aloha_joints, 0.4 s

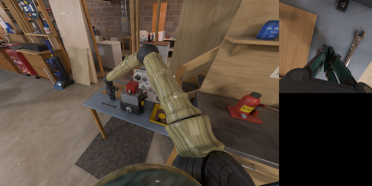R joints 113 18 30 75 -46 -52 -7, 903 -201 31, 0 -1 -100, -59 81 -1, 3. Torso joints 602. Base. Head -32 38. Camera 123 -46 683, 67 -42 -62, -53 -85 0
[1.972, 0.315, 0.526, 1.305, -0.810, -0.914, -0.119, 0.03, 0.602, 0.000, 0.000, 0.000, -0.560, 0.663]

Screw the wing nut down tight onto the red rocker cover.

[2.040, 0.351, 0.538, 1.364, -0.825, -0.946, -0.234, 0.00, 0.602, 0.000, 0.000, 0.000, -0.557, 0.662]
